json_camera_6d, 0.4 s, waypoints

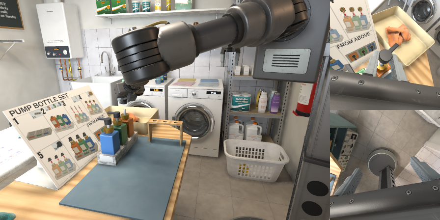R 395 -280 1199, 2 95 32, 86 -18 47, 110. L -181 -45 874, -39 40 83, 86 -15 48, 27. Base. Camera 453, -1 -95 -32
{"right": {"position": [0.395, -0.280, 1.199], "rotation": [-0.506, -0.264, 0.821, 0.862, -0.177, 0.475], "gripper": 0.110}, "left": {"position": [-0.181, -0.045, 0.874], "rotation": [-0.317, -0.906, 0.282, 0.863, -0.152, 0.483], "gripper": 0.027}, "base": [0.000, 0.000, 0.000]}

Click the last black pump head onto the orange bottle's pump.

{"right": {"position": [0.395, -0.280, 1.200], "rotation": [-0.506, -0.264, 0.821, 0.862, -0.177, 0.475], "gripper": 0.110}, "left": {"position": [-0.180, -0.018, 0.881], "rotation": [-0.311, -0.906, 0.286, 0.870, -0.151, 0.469], "gripper": 0.015}, "base": [0.000, 0.000, 0.001]}
